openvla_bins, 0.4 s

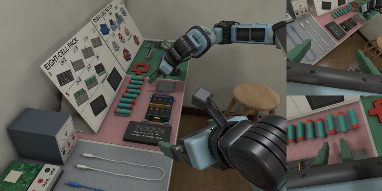R 36 -73 1085, -61 56 57, 22 -57 79, 27. L 94 81 507, -29 6 96, 90 -34 29, 110. Base. Camera 634, -2 -81 -58

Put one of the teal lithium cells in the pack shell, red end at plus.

88 100 172 129 124 133 63 128 128 128 128 128 128 255 128 128 128
